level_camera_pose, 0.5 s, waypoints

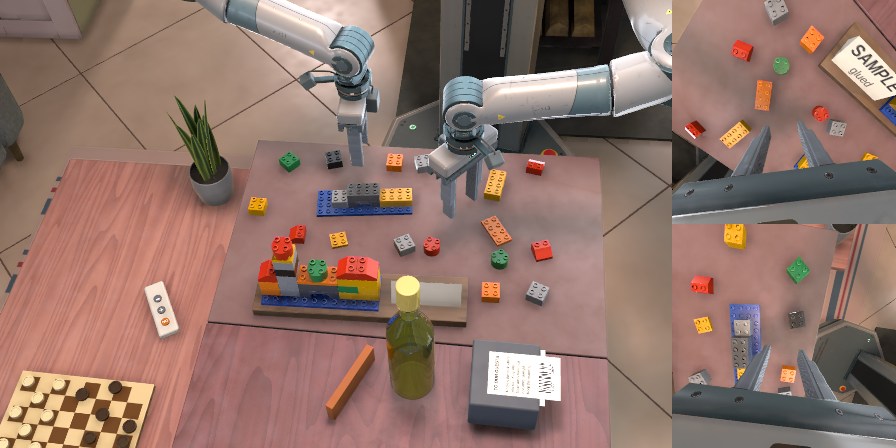R -73 1255 1133, -1 100 0, 16 0 99, 50. L 115 1253 981, -1 100 0, -76 -1 -65, 50. Base. Camera 1323, -8 80 60, 100 10 0
R482814533499600500516500599050 L529813495499600500424499435050 B500500500

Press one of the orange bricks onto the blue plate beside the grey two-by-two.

R499818536500600500516500599051 L546818489500600500408500460050
